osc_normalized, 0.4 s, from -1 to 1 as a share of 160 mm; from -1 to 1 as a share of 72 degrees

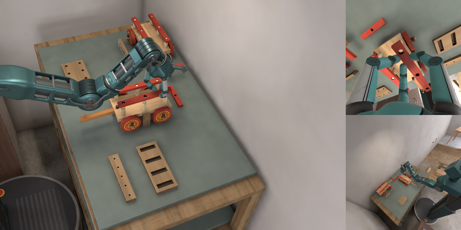R 645 -33 975, 0 -2 -100, -86 -50 1, 21, tips 0 -16 150, 22 13 153, -12 7 151. Base. Camera 235 -985 2040, 29 58 -76, 92 -37 7

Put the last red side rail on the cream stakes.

[0.001, 0.024, -0.051, -0.001, -0.001, -0.008, 0.91, 0.000, 0.000, 0.000, 0.000, 0.000, 0.000, 0.000, 0.000, 0.000, 0.000, 0.000, 0.000]
